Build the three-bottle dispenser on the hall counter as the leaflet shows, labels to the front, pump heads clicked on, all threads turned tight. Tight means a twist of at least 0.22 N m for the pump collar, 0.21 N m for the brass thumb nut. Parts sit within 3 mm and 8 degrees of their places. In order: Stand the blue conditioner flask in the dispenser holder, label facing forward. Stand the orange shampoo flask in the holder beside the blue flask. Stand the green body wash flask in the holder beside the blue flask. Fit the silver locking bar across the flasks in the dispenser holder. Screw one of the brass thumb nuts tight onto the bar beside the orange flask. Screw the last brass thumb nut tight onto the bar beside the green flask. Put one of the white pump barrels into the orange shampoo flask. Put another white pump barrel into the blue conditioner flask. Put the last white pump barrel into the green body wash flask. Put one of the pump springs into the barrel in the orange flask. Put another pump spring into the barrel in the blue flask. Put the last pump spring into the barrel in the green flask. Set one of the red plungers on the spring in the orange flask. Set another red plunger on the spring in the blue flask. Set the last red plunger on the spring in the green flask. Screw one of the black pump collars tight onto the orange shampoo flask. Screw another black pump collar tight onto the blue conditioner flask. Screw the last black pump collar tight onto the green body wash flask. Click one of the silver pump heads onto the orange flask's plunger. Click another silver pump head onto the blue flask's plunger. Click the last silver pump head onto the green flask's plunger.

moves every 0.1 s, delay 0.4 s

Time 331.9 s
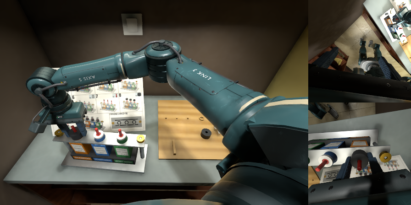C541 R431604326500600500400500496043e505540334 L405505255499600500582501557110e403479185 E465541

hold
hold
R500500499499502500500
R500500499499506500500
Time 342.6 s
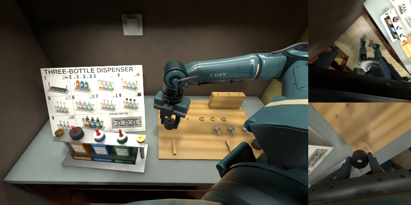C541 R511604338500600500592500462042e588540329 L405505255500600499582501557110e403479185 E465541

R450479490500459500500
R450485489500459500500
R449487490500460501500
R450493490500460501500
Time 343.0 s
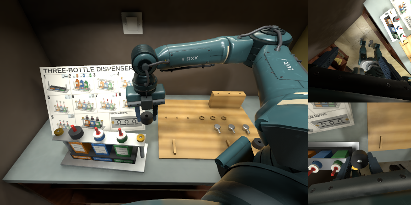C541 R487591333500600500596500527042e563533341 L405504255499600499582501557110e403479185 E465541

R450497489500459501500
R453500490501461500500
R456502491501464500500
R467507493500473501500
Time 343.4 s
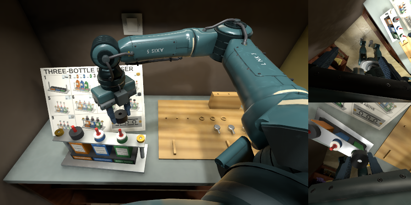C541 R469586329500600499571501570042e546531343 L405505255499600499582501557110e403479185 E465541

R480510496500484501500
R492507499500492501500
R497503500
hold
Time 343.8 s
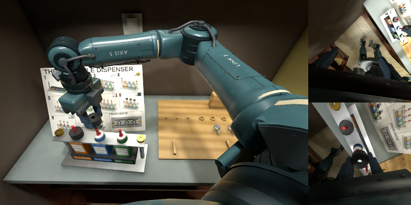C541 R449587324500600500522501598042e523532341 L405505255500600499582501557110e404479185 E465541

R500500500
hold
hold
R502500500
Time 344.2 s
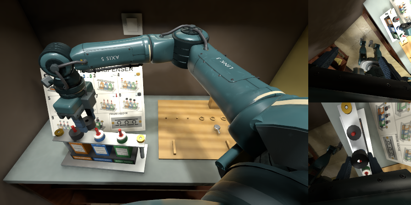C541 R446588324499600499514501599042e521533340 L405505255500600499582501557110e403479185 E465541

R504501499
R505502499
R505503499
R505503499
R505503499
R505503500
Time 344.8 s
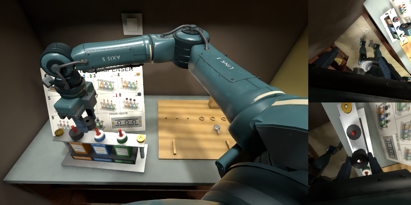C541 R447589324499600500515501599042e522534340 L405505255500600499582501557110e403479185 E465541

R504504500
R504505499
R504505499
R503505499
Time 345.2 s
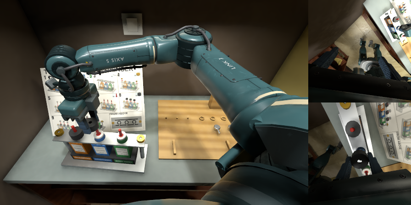C541 R449590324499600500515501599042e524534341 L405505255500600499582501557110e403479185 E465541

R502506500
R502506500
R502506500
R501505499
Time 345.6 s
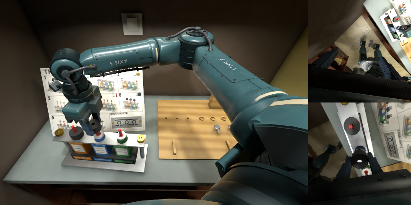C541 R451592323499600500515501599042e525535341 L405505255500600499582501557110e403479185 E465541

R500505500
R500504500
R500504500
R500504500
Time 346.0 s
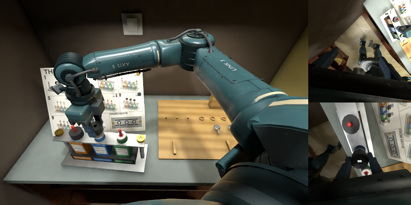C541 R452594323499600500515501599042e526536341 L405505255500600499582501557110e403479185 E465541

R500505500
R500505500
R500506500
R500505500
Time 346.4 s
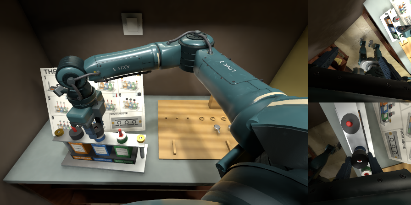C541 R452596323499600500515501599042e526537341 L405505255500600499582501557110e403479185 E465541

R500504500
R500503500
R500504500
R500505500
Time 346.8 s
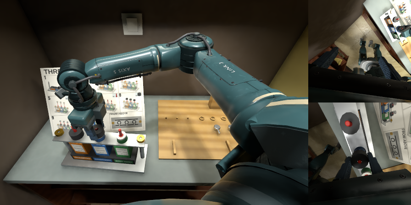C541 R452598323499600500515501599042e526538342 L405505255500600499582501557110e403479185 E465541

R500506500
R500500500
hold
hold
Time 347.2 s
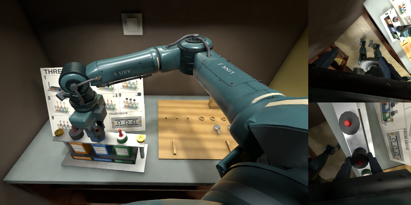C541 R452600323499600500515501599042e526539342 L405505255500600499582501557110e403479185 E465541

hold
hold
hold
R500500500500507500500
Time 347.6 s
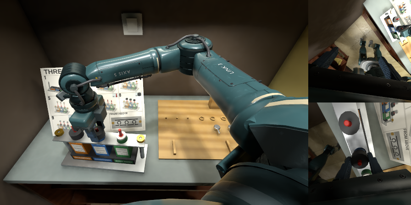C541 R452600323499600500515501599042e526539341 L405505255500600499582501557110e403479185 E465541

R500501500500525500500
R500501500500541500500
R500501499500548500500
R500502499499550500500
R500501500499549500500
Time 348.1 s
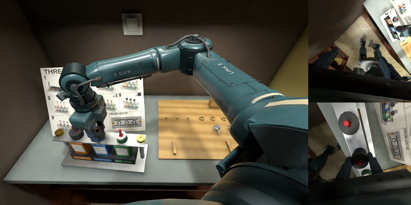C541 R452600323499600500518501598042e526539342 L405505255500600499582501557110e403479185 E465541

R500501500499549500500
R500500500500549500500
R500501500500549500500
R500502500500549500500
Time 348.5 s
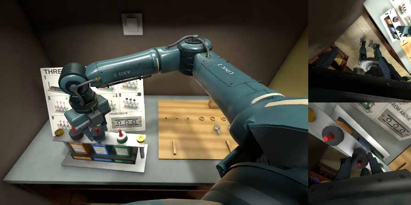C541 R452600323499600500579501562042e526540342 L405505255500600499582501557110e403479185 E465541

R500502500500549500500
R500501500500549500500
R500501500500549500500
R500502500500549500500
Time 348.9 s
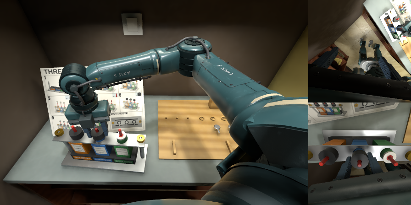C541 R452601323499600499600501496042e526541341 L405505255500600499582501557110e403479185 E465541

R500502500500549500500
R500502499500549500500
R500502499500549500500
R501502499500549500500
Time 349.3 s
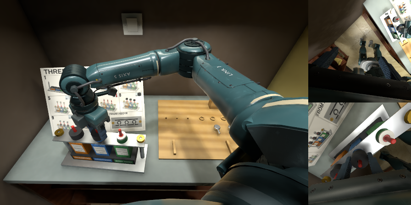C541 R452601323499600499579500439042e525541341 L405505255500600499582501557110e403479185 E465541

R501502499500549500500
R500502500500549500500
R500501500500549500500
R500501500500549500500
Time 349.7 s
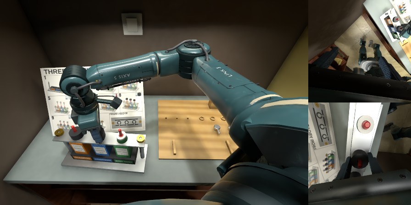C541 R452601323499600500513500401042e525542341 L405505255500600499582501557110e403479185 E465541

R501502500500550500500
R501501500500549500500
R501501499500549500500
R500501499499549500500
